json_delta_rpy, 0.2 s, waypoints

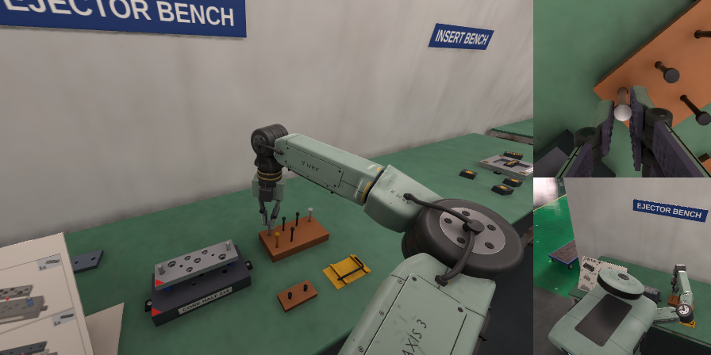R 682 -156 92, 0 0 -100, -50 -87 0, 14. Base. Camera 243 -25 495, 84 -24 -49, -27 -96 0

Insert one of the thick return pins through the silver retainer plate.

{"arm": {"position": {"x": 0.1, "y": 0.0, "z": 20.4}, "grip": 0.08}, "base": {"forward": 0.1, "left": 0.1, "turn_left": 0.0}}
